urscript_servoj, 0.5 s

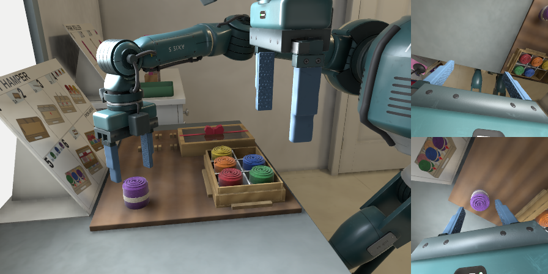R joints 102 0 -112 41 -65 85 -97, 602 -37 91, 0 1 -100, -71 -70 -1, 68. L joints 124 46 -95 105 118 -103 60, 399 196 254, 0 0 -100, 0 -100 0, 110. Torso joints 245. Base. Camera 527 539 357, -11 -93 -34, -99 13 -3
servoj([1.7789, -0.0070, -1.9574, 0.7109, -1.1298, 1.4798, -1.6888]) # right
rq_move(96) # right
servoj([2.1656, 0.8110, -1.6597, 1.8259, 2.0590, -1.7950, 1.0543]) # left
rq_move(0) # left
set_torso([0.245])
set_base([0.000, 0.000, 0.0000])

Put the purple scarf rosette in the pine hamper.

servoj([1.7352, -0.0026, -1.9691, 0.7238, -1.1492, 1.4337, -1.6814]) # right
rq_move(153) # right
